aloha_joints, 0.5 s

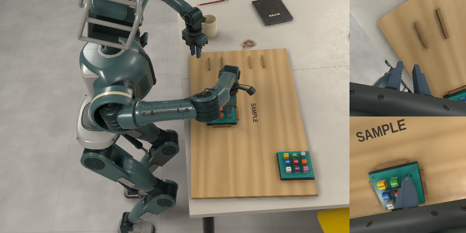R joints 102 10 -116 89 -76 67 -106, 448 -4 72, -1 0 -100, -1 -100 0, 0. L joints 95 81 -100 133 -93 86 -80, 320 311 110, 0 0 -100, 74 -67 0, 22. Torso joints 312. Base. Camera 346 -1206 1450, -7 65 -76, 100 1 -8
[1.659, 1.415, -1.738, 2.317, -1.621, 1.502, -1.403, 0.20, 1.783, 0.176, -2.024, 1.559, -1.329, 1.169, -1.844, 0.00, 0.312, 0.000, 0.000, 0.000]

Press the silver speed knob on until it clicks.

[1.658, 1.411, -1.739, 2.309, -1.620, 1.501, -1.407, 0.20, 1.749, 0.162, -2.045, 1.544, -1.362, 1.141, -1.835, 0.00, 0.312, 0.000, 0.000, 0.000]
